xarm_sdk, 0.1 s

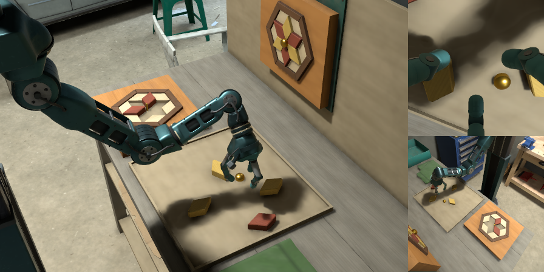R 563 -122 92, 0 1 -100, -12 99 1, 61, tips 0 -39 152, 33 19 152, -33 19 152. Base. Camera 43 -1060 1098, 31 72 -62, 90 -43 -6
arm.set_servo_cartesian([563.2, -122.4, 92.0, 179.6, 0.1, -173.3])
arm.set_gripper_position(349)
arm.move_thumb(0.0, -38.8, 152.2)
arm.move_index(33.4, 19.3, 152.5)
arm.move_middle(-33.5, 19.3, 152.5)
base.move(0.0, 0.0, 0.0)

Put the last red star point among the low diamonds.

arm.set_servo_cartesian([558.8, -188.1, 91.7, 180.1, 0.3, -179.3])
arm.set_gripper_position(351)
arm.move_thumb(0.0, -38.6, 152.2)
arm.move_index(33.8, 18.9, 152.4)
arm.move_middle(-33.2, 19.0, 152.4)
